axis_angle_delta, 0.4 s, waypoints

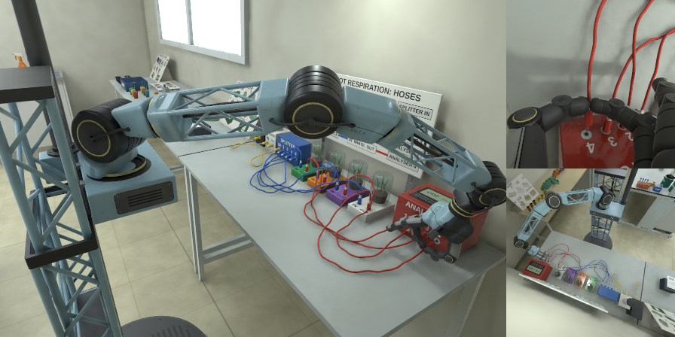R 785 -453 45, 2 34 -94, -6 94 34, 0, tips 0 -14 158, 30 99 175, 0 8 160, -30 100 175. Base. Camera -23 -839 659, 46 78 -43, 86 -51 0

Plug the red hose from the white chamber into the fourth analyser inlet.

position: 1.0 0.1 0.0; rotation: -0.41 0.91 -0.06 0.3; thumb: 0.0 0.5 -0.3; index: 0.0 -0.1 0.0; middle: 0.0 -0.8 -0.5; ring: 0.0 0.7 -0.4
base: 0.0 0.0 0.0
